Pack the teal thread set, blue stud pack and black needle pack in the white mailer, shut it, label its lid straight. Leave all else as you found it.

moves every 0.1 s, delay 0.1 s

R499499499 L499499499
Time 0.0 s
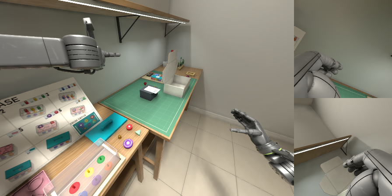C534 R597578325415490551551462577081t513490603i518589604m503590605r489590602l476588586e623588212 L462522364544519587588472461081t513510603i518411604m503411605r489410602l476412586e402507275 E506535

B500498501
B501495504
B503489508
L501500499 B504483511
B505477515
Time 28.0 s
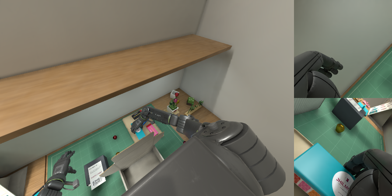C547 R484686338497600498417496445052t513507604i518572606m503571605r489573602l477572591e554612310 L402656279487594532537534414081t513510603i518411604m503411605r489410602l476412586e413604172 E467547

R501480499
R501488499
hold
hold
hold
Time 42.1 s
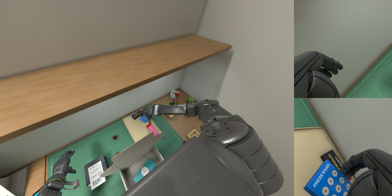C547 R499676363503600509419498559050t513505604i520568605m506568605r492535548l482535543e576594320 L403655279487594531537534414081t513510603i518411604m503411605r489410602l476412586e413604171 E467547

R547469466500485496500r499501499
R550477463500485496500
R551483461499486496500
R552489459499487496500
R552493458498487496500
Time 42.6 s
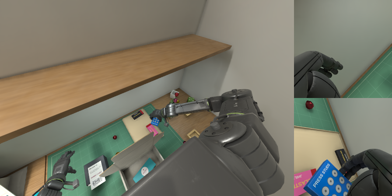C547 R521662347508599512407503537050t513505604i520568605m506568605r491536547l482535543e595575317 L402655279487594531537534414081t513510603i518411604m503411605r489410602l476412586e412604172 E467547

R551495456498487496500
R550496454497486497500
R547497452496485497500
R543498449495484497500
R528500445494482498500
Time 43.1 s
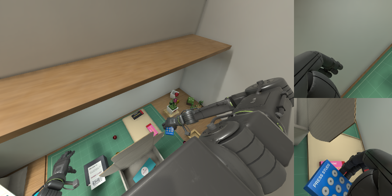C547 R543660328511599510402509517050t513505604i520568605m506568605r491536547l482535543e605558310 L402655279487594531537534414081t513510603i518411604m503411605r489410602l476412586e412604172 E467547

R510503441494480499500
R488505441495479501500
R471507444496480502500
R458508449497481503500
R452508454498483504500
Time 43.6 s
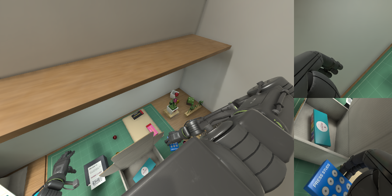C547 R541662304508599507401509486050t513505604i520568605m506568605r491536547l482535543e606556309 L402655279487594531537534414081t513510603i518411604m503411605r489410602l476412586e412604172 E467547

R449508458499484505500e484548505
R448508461499484505500
R447509463499485505500
R447510463499485504500
R448513463499485504500
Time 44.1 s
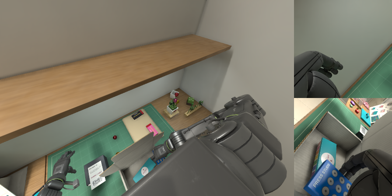C547 R518666285500600506408502462050t513505604i520568605m506568605r491536547l482535543e599578311 L402656279487594531537534414081t513510603i518411604m503410605r489410602l476412586e412604172 E467547

R450516465499486504500
R460523471499489504500
R471530479499492503500
R485531488
R494528495500498501500
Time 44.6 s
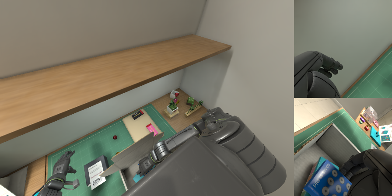C547 R499677273494600504416497446050t513505604i520568605m506568605r491536547l482535543e583599311 L402656279487594531537534414081t513510603i518411604m503411605r489410602l476412586e413604172 E467547

R500523499
R501519500t500509500i500496500m500496499
R501512499t500503500i500499500m500499500
R501505499t500499500i500501500m500501500
Rt500499500i500501500m500501500
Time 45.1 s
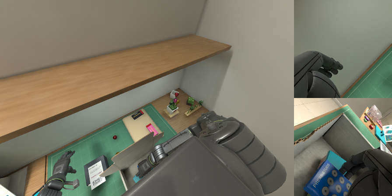C547 R498686272493600504417496445051t513504604i520568605m506568605r491536547l482535543e578604309 L402656279487594531537534414081t513510603i518411604m503411605r489410602l476412586e412604172 E467547

Rt500498500i500502500m500502500
Rt500498500i500502500m500502500
Rt500495500i500507500m500507500r500499501l500500501
Rt500493500i500510500m500510500r501498503
Rt500496500r500499505l501498504
Rt500499500r500499504l501497504
Rt500501500l501499504
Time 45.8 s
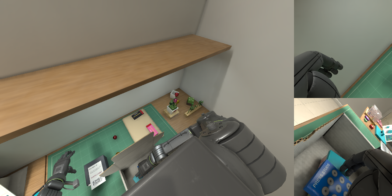C547 R499686272493600504417496445070t513497604i520579605m506579605r492534550l482534544e578604309 L402656279487594531537534414081t513510603i518411604m503411605r489410602l476412586e413604172 E467547

Rt500501500r500500502l500500503
Rr500500502
hold
Rr500500502l500500501
hold
R501499500
R501492500r500500501
R501483499
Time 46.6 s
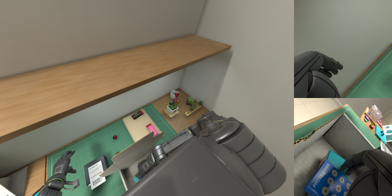C547 R499686272493600504417496445070t513498604i520580605m506580605r491534555l482533550e578604309 L402656279487594531537534414081t513510603i518411604m503411605r489410602l476412586e413604172 E467547

R500472499
R503466501t500503500i500497500m500497500
R515464508501503499500t500504500i500498500m500498500
R530466517501506498500t500509501i500496501m500496500r500500498l501500499
R544473524502509497500t500501500i500499500m500499500r501500500l501500500
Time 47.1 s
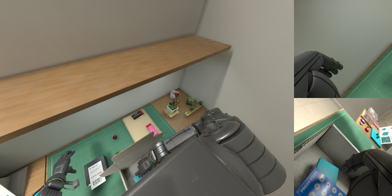C547 R500674273494600504416497446065t513500604i520578605m506578605r492534556l482533550e583599311 L402656279487594532537534414081t513510603i518411604m503411605r489410602l476412586e413604172 E467547

R551480529502510497500t500504500i500497500m500497500r500500499
R556486531503511496500t500498500i500500499m499500500r500500501l500500501
R556489533503511496500
R556490533503511496500t500498500i500501500m500501500
R555491534503511497500
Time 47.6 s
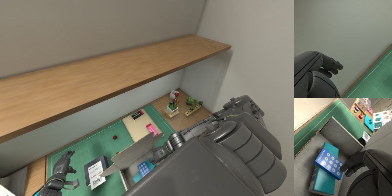C547 R522665286500600508409503459061t513503605i520576605m505576605r492534555l482533550e600577311 L402656279487594532537534414081t513510603i518411604m503411605r489410602l476412586e412604172 E467547

R553490536503512497500
R550489539503513497500
R544486543504515498500
R536483548504516499500
R519481552505518501500
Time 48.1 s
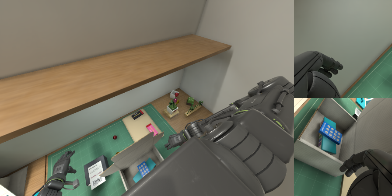C547 R543661301505599512403508476062t513502605i520577605m505577605r492534556l482533550e607554308 L402656279487594532537534414081t513510603i518411604m503411605r489410602l476412586e412604172 E467547

R501480555505519503500
R481481554505519504500
R467484551504520504500
R455488545503519504500
R449492541501519503500
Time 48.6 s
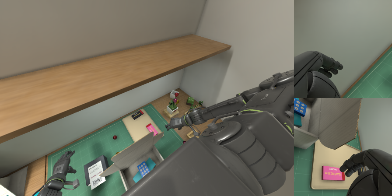C547 R545652328506598517400505508062t513502605i520576605m505577605r492534556l482533550e608548307 L402656279487594532537534414081t513510603i518411604m503411605r489410602l476412586e412604172 E467547

R446498538501518503500
R446505537500518503500
R447514536500518503500
R448520536500517502500
R450525535500517502500e459553518
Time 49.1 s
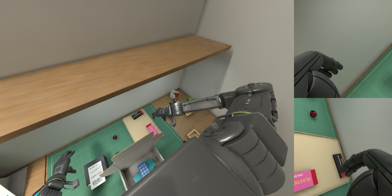C547 R524652344506599516406501533062t513502605i520576605m505577605r492534556l482533550e600567315 L402656279487594531537534414081t513510603i518411604m503411605r489410602l476412586e412604172 E467547

R451528534500516502500
R453530534500516502500
R454532533500516502500
R455533533500516502500
R456534533500516502500
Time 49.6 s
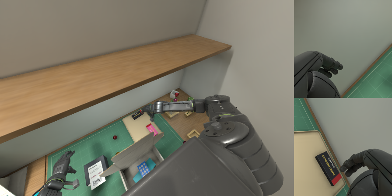C547 R501665362507599512419499558062t513502605i520576605m505577605r492534556l482533550e580589321 L402655279487594531537534414081t513510603i518411604m503411605r489410602l476412586e412604172 E467547

R458534531500515502500
R462532528500513502500
R469527523500511502500
R476521517500508501500
R485513509500505501500
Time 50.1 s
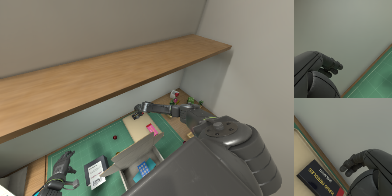C547 R483680377506599509434497575062t513502605i520576605m505577605r492534556l482533550e554602321 L403656279487594531537534414081t513510603i518411604m503410605r489410602l476412586e413604171 E467547

hold
hold
hold
hold
hold
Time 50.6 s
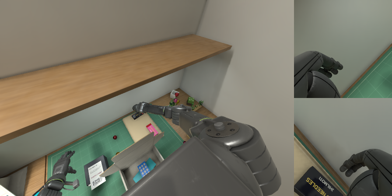C547 R480683379506599509437497578062t513502605i520576605m505577605r492534556l482533550e547604320 L403655279487594531537534414081t513510603i518411604m503411605r489410602l476412586e413604172 E467547

hold
R500508499
R500516499500500499500
R500520499
R500518499
R500516499
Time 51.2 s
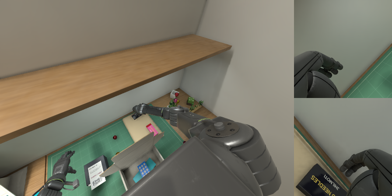C547 R479688379506599509437497578062t513502605i520576605m505577605r492534556l482533550e543605319 L402655279487594531537534414081t513510603i518411604m503411605r489410602l476412586e413604172 E467547

R501513499
R501508499
hold
R503501497
R505501495
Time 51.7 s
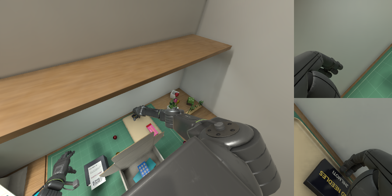C547 R479693379507599509437497578062t513502605i520576605m505577605r492534556l482533550e538607317 L403655279487594532537534414081t513510603i518411604m503411605r489410602l476412586e413604172 E467547

R506502494
R505502494
R504502495
R503501496
R502501497
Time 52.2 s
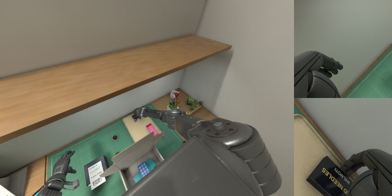C547 R481694377507599509437497578062t513502605i520577605m505577605r492534556l482533550e540608316 L402655279487594531537534414081t513510603i518411604m503411605r489410602l476412586e413604171 E467547

hold
hold
hold
Rt500501500i500497500m500497500
Rt500503500i500495500m500495500
Ri500495500m500495500
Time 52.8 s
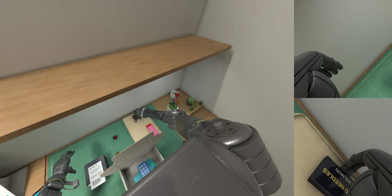C547 R481694377507599509437497578061t513502605i520576605m505576605r492534556l482533550e541608316 L403656279487594531537534414081t513510603i518411604m503411605r489410602l476412586e413604172 E467547

Rt500503500i500495500m500495500
Rt500503500i500495500m500495500
Rt500503500i500495500m500495500
Rt500503500i500495500m500495500
Rt500504500i500495500m500495500
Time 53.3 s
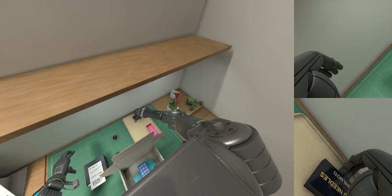C547 R481694377507599509437497578050t513506605i520568605m505568605r492534556l482533550e541608316 L403656279487594531537534414081t513510603i518411604m503411605r489410602l476412586e413604172 E467547

R501499499t500499500i500499500m500499500
Rt500505500i500499500m500498500r500500499l500500499
Rt500510500i500497500m500497499r500500498l500500498
Rt501514499i500495499m500495498r500500497
R501498499t501512499l501500498
R501494499t501512499i499493499m500493499r500500498l501500498e504497504
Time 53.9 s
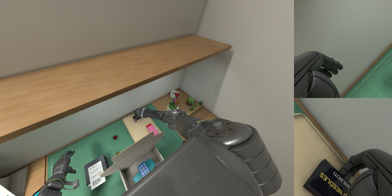C547 R481694377507599509437497578046t513508605i520566606m505566605r492534554l482533549e541608316 L403655279487594531537534414081t513510603i518411604m503411605r489410602l476412586e413604172 E467547

R501489499r500500498e509495506
R501483499r500500498l500500498
R501479499t500512499r500500498l500500498
R501476499
R501477499r500500498l500500498
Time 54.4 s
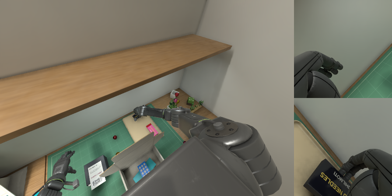C547 R481688377507599509437497578045t513508605i520565605m506566606r492534550l482533545e546606318 L403655279487594532537534414081t513510603i518411604m503411605r489410602l476412586e413604171 E467547

R501484499
R500492499
Rr500501499l500501499
hold
hold
R508486496501497501500
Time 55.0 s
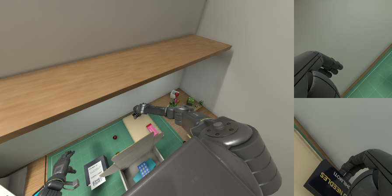C547 R481683377507599509437497578045t513508605i520565605m506566606r492534548l482534543e550604320 L402655279487594531537534414081t513510603i518411604m503411605r489410602l476412586e413604172 E467547

R517473490502492502500r499501499l500501499
R530463483502486502500
R540462476502482503500
R548466469502480502500
R552473464501480500500
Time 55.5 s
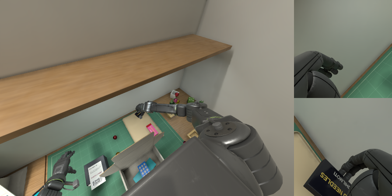C547 R490672372503599513427493568045t513508605i520565605m506566606r491535547l482535543e567598321 L403655279487594532537534414081t513510603i518411604m503411605r489410602l476412586e413604171 E467547

R553481461500481498500
R554488459499482497500
R553492458499482496500
R554496457499483495500
R553498455499484494500
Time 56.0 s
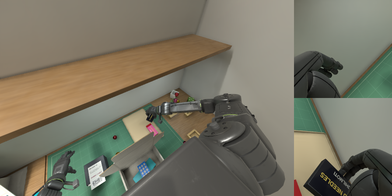C547 R513663356501599515410495544045t513508605i520565605m506566606r491535547l482535543e592580317 L402655279487594532537534414081t513510603i518411604m503411605r489410602l476412586e412604172 E467547

R552499454498484494500
R550499452498484494500
R549499450497484494500
R545499447496485495500
R542499445495485495500
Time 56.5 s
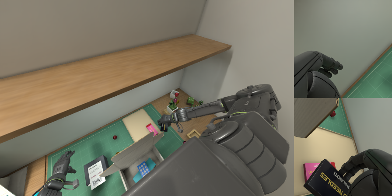C547 R536663336506599514402503520045t513508605i520565605m506566606r491535547l482535542e604564311 L402655279487594531537534414081t513510603i518411604m503411605r489410602l476412586e412604172 E467547

R536498441494485495500
R528498438493484496500
R511499435493483498500
R494501436494482499500
R475503441496482501500
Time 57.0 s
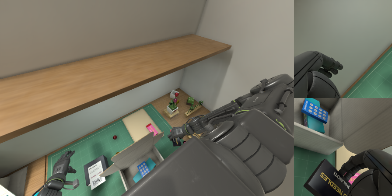C547 R549662311510599508401510496045t513508605i520565605m506566606r491535547l482535542e607553308 L402655279487594531537534414081t513510603i518411604m503411605r489410602l476412586e412604172 E467547

R461505448497483503500
R451506455498484504500
R446507461499484505500
R442507466500485506500
R441508469501485506500e472556504
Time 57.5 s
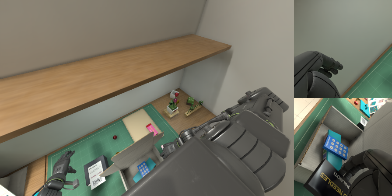C547 R532665288504600506405506470045t513508605i520565605m506566606r491535547l482535542e604569309 L402655279487594531537534414081t513510603i518411604m503411605r489410602l476412586e412604172 E467547

R441509471501486506500e465555505
R442511472501486506500
R448517475501488505500
R457522479501490504500
R474526486
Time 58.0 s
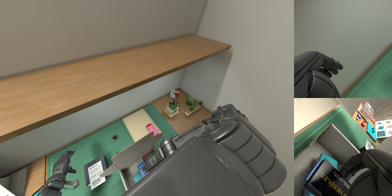C547 R506670275494600507414499450045t513508605i520565605m506566606r491535547l482535542e589594310 L402655279487594531537534414081t513510603i518411604m503411605r489410602l476412586e412604172 E467547

R489526493500497502500
R498524497
R501520499t500510500i500496500m499495499r500501500
R502512500t500503500i500498500m500498500
R501505500t500499500i500501500m500501500r500499500
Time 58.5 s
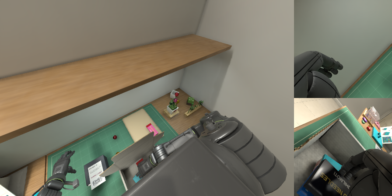C547 R499681272491599507417496445045t513508605i520565605m505566606r491535547l482535542e581603308 L402655279487594531537534414081t513510603i518411604m503411605r489410602l476412586e412604172 E467547

Rt500499500r500499500
Rt500499500i500502500m500502500
Rt500498500i500503500m500503500
Rt500495500i500507500m500507500r500500501l500500501
Rt500493500i500509500m500510500r500498502l500499503
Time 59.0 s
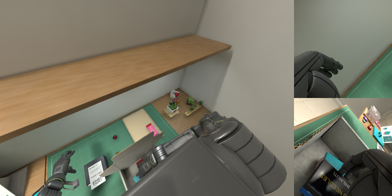C547 R499682272491599507417496445051t513505605i520568605m505569606r491535547l482535542e581603308 L402655279487594531537534414081t513510603i518411604m503411605r489410602l476412586e412604172 E467547

Rt500496500m500507500r500499505l501497504
Rt500500499i500504500l500499503
Rt500502500r500500503
Rr500500502l500500501
Rr500500502l501500501
hold
Rr500500502l500500501
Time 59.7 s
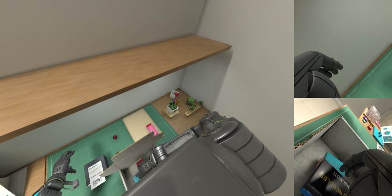C547 R499682272491599507417496445063t513501605i520577606m505577606r492534554l482533547e581603308 L402655279487594531537534414081t513510603i518411604m503411605r489410602l476412586e412604172 E467547

Rl500500501
R501499499l500500501 L501498500
R501492499l500500501 L499492501
R501483499l500500501 L498483504
R501473499 L495473507
R502465498 L494466509
R502458497l501500501 L493463510
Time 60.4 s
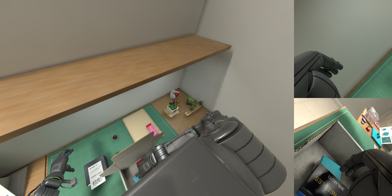C547 R499679272491599507417496445063t513501605i520577606m505577606r492533555l482533549e582601309 L402652280487594531537534414081t513510603i518411604m503411605r489410602l476412586e410602173 E467547

R502455497 L494463510
R502460497 L495468509
R502468497 L496475506
R502481498 L498486503
L500493501
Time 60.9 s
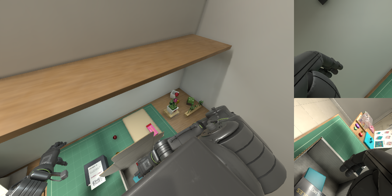C547 R500659271491599507417496445063t513501605i520577606m505577606r492533555l482533550e587595311 L398636285487594531537534414081t513510603i518411604m503411605r489410602l476412586e402597176 E467547

hold
hold
hold
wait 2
B498500500
B491499500
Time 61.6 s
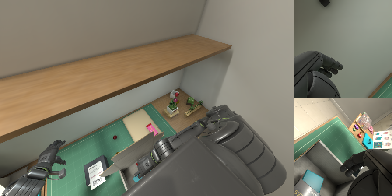C547 R500657271491599507417496445063t513501605i520577606m505577606r492533555l482533550e587595311 L398634285487594531537534414081t513510603i518411604m503410605r489410602l476412586e402596177 E467547

B481499500
B472498500
B463497500
B455497501
B448497501
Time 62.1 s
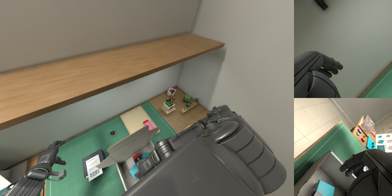C547 R500657270491599507417496445063t513501605i520577606m505577606r492533555l482533550e587595312 L399634285487594531537534414081t513510603i518411604m503410605r489410602l476412586e401596177 E467547

B442496500
B438495500
B435495500
B433495500
B432495500
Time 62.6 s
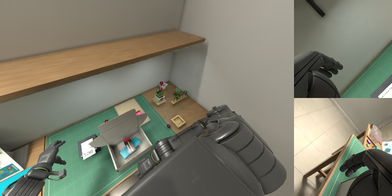C547 R500657270491599507417496445063t513501605i520577606m505577606r492533555l482533550e585595314 L398634285487594531537534414081t513510603i518411604m503410605r489410602l476412586e400596179 E467547

B433495501
B436495501
B440496500
B446496500
B452497500
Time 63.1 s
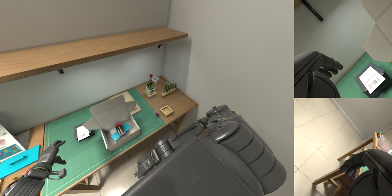C547 R499657271491599507417496445063t513501605i520577606m505577606r492533555l482533550e584595315 L398634286487594532537534414081t513510603i518411604m503410605r489410602l476412586e399597180 E467547

B459497500
R499500501 B468498500
B477498501
B486499501
hold
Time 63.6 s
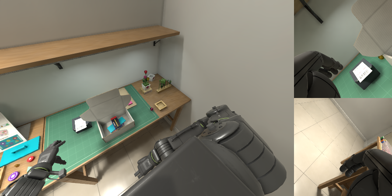C547 R499657271491599507417496445063t513501605i520577606m505577606r492533555l482533550e586595313 L398634286486594532537535414081t513510603i518411604m503410605r489410602l476412586e400597178 E467547

hold
B500500500
R500502500 L500502500
R502507498e500508500 L502506498e500508500
R502515497e500516500 L503514497e500516500
